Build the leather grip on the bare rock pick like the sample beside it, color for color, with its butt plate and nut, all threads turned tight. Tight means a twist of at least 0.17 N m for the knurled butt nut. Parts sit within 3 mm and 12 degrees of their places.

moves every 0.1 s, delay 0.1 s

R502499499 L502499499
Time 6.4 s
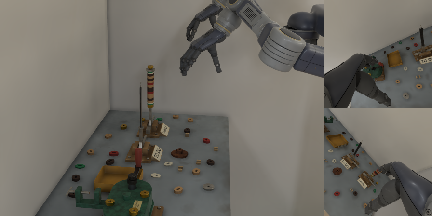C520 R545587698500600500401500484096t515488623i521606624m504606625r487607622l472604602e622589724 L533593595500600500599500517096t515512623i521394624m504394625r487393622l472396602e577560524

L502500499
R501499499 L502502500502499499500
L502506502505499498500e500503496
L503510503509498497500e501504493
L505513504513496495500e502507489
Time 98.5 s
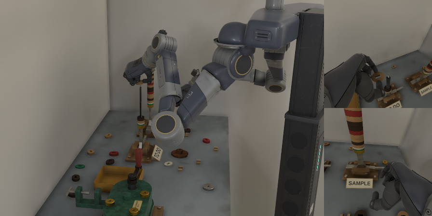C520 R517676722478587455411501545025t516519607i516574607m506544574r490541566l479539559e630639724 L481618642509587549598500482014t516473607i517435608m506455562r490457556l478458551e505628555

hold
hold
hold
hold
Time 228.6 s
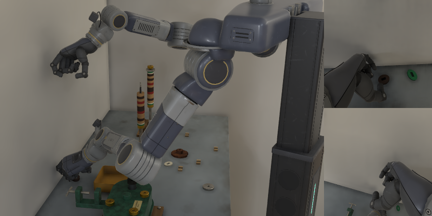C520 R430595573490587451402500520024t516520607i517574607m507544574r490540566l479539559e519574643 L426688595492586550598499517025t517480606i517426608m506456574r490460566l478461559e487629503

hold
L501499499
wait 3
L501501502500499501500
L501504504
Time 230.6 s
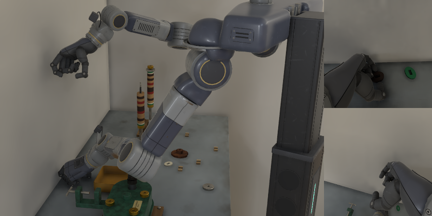C520 R430595573490587451402500520024t516520607i517574607m507544574r490540566l479539559e519574643 L425695600489587549598500521019t517477606i517431608m506456574r490460566l478461559e487631510

Li501505500
Lt500498500i500505500
Lt500497500i500505500
Lt499499499i500502499
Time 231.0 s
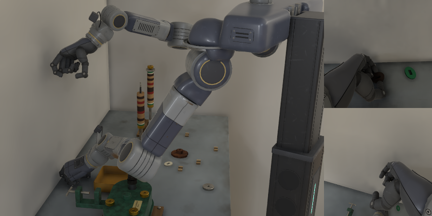C520 R430595573490587451402500520024t516520607i517574607m507544574r490540566l479539559e519574643 L425695600489587549598500521015t517475607i517435608m506456574r490460566l478461559e487631510

Lt500497499i501503498m500500498r500500498l501499498
Lt500495498i501505497m500500497r500500497
Lm500500497r500500497l501499497
Lt500494498i501508497m500500497r500500497
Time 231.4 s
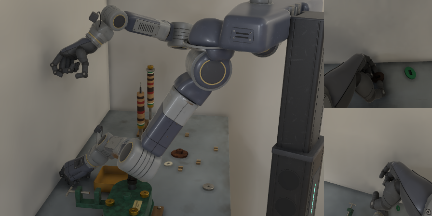C520 R430595573490587451402500520024t516520607i517574607m507544574r490540566l479539559e519574643 L425695600489587549598500521013t517474607i518435608m506456571r490460564l479460557e487631510

Lm500500497r500500497l501500498
Lm500500497r500500497l500500498
hold
R504499503 L501498500m500500497r500499497l500500498
R507499506 L501495500
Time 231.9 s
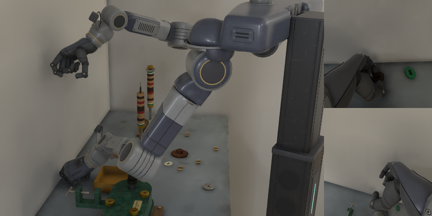C520 R430595573490587451402500520024t516520607i517574607m507544574r490540566l479539559e519575643 L425695600489587549598500521013t517473607i517435608m506456568r490460560l479460554e487631510

R513499513500501500500 L501490500m500500497r500499497l500499498
R520499522500502500500 L502484500e494495496
R527498531500502500500 L506477502m500499498r500499498l500499498
R532497537500502500500e526507535 L513473503
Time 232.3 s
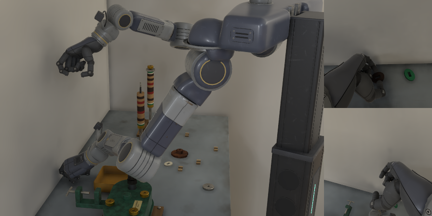C520 R437595581489587452402500522024t516520607i517574607m507544574r490540566l479539559e525577652 L426690599489587549598501521013t517473607i517435608m506456564r490459557l478459552e486630508

R535498540500502500500e530505536 L520470506500501500500
R536499540500502500500e533506534 L527466511500503500500m500500499r499498499l500499500
R536498540500502500500 L530463515500505500500
R535498540500502499500 L530461519500506500500e491493507
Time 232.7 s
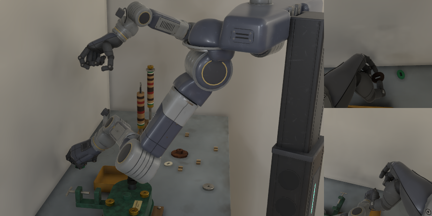C520 R451594598487587452403499526024t516520607i517574607m507544574r490540566l479539559e540580668 L435676603491587549598501518014t517473607i517435608m506455563r490457556l478458551e486630506

R534500540500503499500 L529460522500507500500e486491511
R533501541500504500500 L529460523500507500500e485490515
R532502542500506500500 L529460523500507500500e485490519
R530503542500507499500 L530459523500507500500e484488522
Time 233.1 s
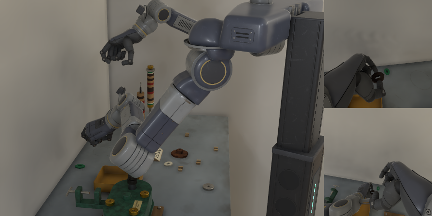C520 R466595616484587453405499531024t516520607i517574607m507544574r490540566l479539559e558585678 L448659613496587550600501508014t517473607i517435608m506455563r489457556l478458551e480626512

R529506542500508499500 L530460524500507499500e484487526
R529506543500508500500 L529462525500507499500e484485530
R529506543500509500500 L529463526500506500500e486484533
R528505543500509500500 L530462527500506500500e488482536
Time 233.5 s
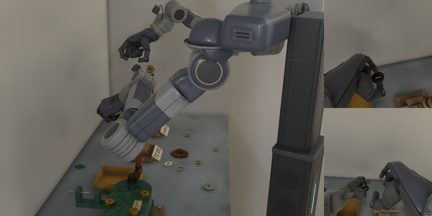C520 R478597635478586455410500543024t516520607i517574607m507544574r490540566l479539559e578590681 L461642624501587550600500498014t517473607i517435608m506455563r489457556l478458551e474619525

R528503543500510499500 L530463527500506500500e490480538
R528502543500511499500 L529463527501506500500e493479539
R527501543500511500500 L527465525501505500500e497479537
R527500543501511500500 L524469522500505500500e499480533
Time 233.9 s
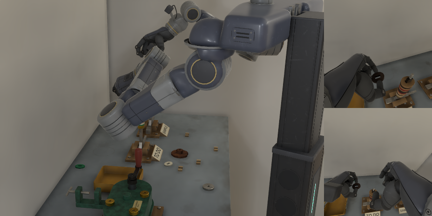C520 R491599655471586458418500557024t516520607i517574607m507544574r490540566l479539559e595594680 L474625636505587550599500489014t517473607i517435608m506455563r489457556l478458551e471610542

R525499540501511500500 L519476517500504500500e501484526
R522499535500509500500 L513484510501503500500e501490516
R516499526500507499500 L506491504
R510499515500505499500 L502497500
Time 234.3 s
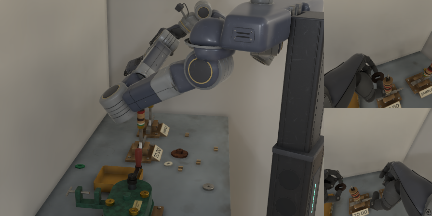C520 R501599673465586463427500569024t516520607i517574607m507544574r490540566l479539559e606596677 L482616643508587549599500484014t517473607i517435608m506455563r489457556l478458551e471605550

R505499507
hold
hold
hold
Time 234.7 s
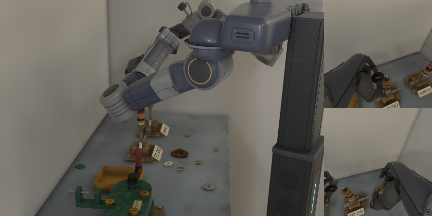C520 R503599676465586464429500571024t516520607i517574607m507544574r490540566l479539559e607596677 L482616643508586550599500483014t517473607i517435608m506455563r489457556l478458551e471605550

hold
hold
R499499497 L499500497
hold
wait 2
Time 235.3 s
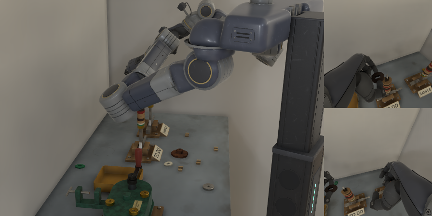C520 R502599676465586464429500571024t516520607i517574607m507544574r490540566l479539559e607596677 L482616643508586550599500483014t517473607i517435608m506455563r489457556l478458551e471605550

L500499501
L500499504
L500499509500499500500
L500500513500498500500
L500502513
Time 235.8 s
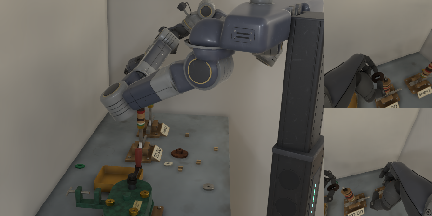C520 R502599676465586464429500571024t516520607i517574607m507544574r490540566l479539559e607596677 L482616645508587550599500484014t517473607i517435608m506455563r489457556l478458551e472605552

L500504511500499500500
L500506506
L500508501
L500511499
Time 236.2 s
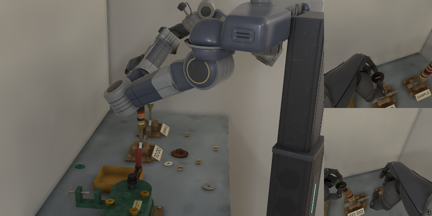C520 R502599676465586464429500571024t516520607i517574607m507544574r490540566l479539559e607596677 L481619651507587549599500486014t517473607i517435608m506455563r489457556l478458551e474605556

L500511498
L501511498e500503497
L501511498
L500511499
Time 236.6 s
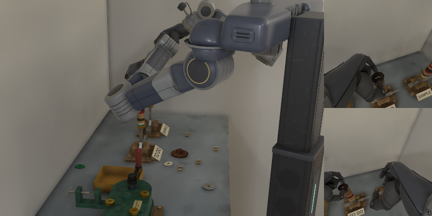C520 R502599676465586464429500571024t516520607i517574607m507544574r490540566l479539559e607596677 L481624651507587549599500486014t517473607i517435608m506455563r489457556l478458551e474607554

L500511499
L500510498
L501509498
L501507498
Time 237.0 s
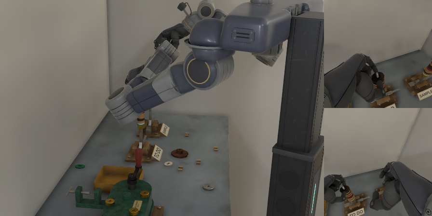C520 R502599676465586464429500571024t516520607i517574607m507544574r490540566l479539559e607596677 L481629651507587549599500486014t517473607i517435608m506455563r489457556l478458551e475609553

L500504498
hold
L500500499
hold
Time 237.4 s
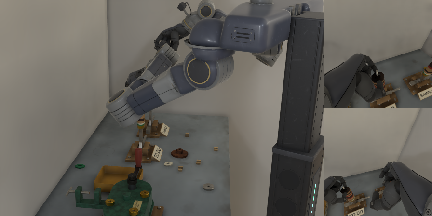C520 R502599676465586464429500571024t516520607i517574607m507544574r490540566l479539559e607596677 L481631651507587549599500486014t517473607i517435608m506455563r489457556l478458551e475610552

hold
Lt500495498i501506498
Lt500498499i500502499
Lt500501500i500499500
Lt500503500i500498500
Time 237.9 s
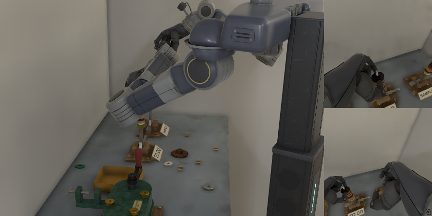C520 R502599676465586464429500571024t516520607i517574607m507544574r490540566l479539559e607596677 L481631651507587549599500486014t518474607i517434608m506455563r489457556l478458551e475610552

Lt499504500i499497500
Lt499505500i499496500
Lt499505500i499493500m500501505r500502504l501502503
Li499494499m500502507r500501503l501503504
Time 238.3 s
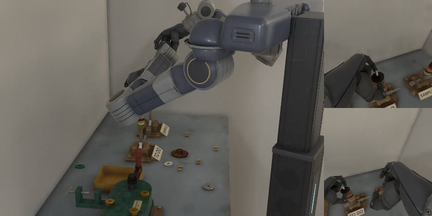C520 R502599676465586464429500571024t516520607i517574607m507544574r490540566l479539559e607596677 L481631651507587549599500486022t517479607i517429608m506456564r489457557l478458552e475610552

Lm500502507r500502507l500501503
Lt500500499m500500506r500501504l500500502
Lt500503500i500496500m500499504r500500504
L500498497t499503500m500499503r500500502l501500502
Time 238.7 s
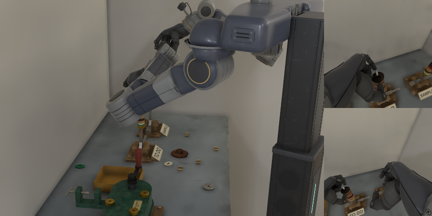C520 R502599676465586464429500571024t516520607i517574607m507544574r490540566l479539559e607596677 L481631651507587549599500486026t517481607i516425608m506457572r490459563l478460555e475610552

L500496495r500500502
L500493492500499500500r500500502l500500502
L500493488499498500500l500500502
L501501484498497500500r500501501e498500495
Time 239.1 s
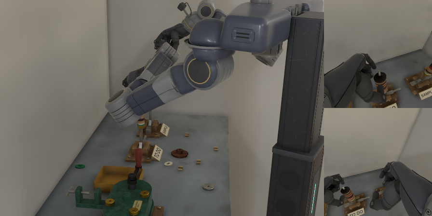C520 R502599676465586464429500571024t516520607i517574607m507544574r490540566l479539559e607596677 L481629648506587549599500487030t516484607i516422608m506457574r490459565l478460558e475610551

L502512480497494500500e501505493
L505526478497490500500l501501501e506513494
L509537477496488500500e511518496
L514542479495486500500e516519501
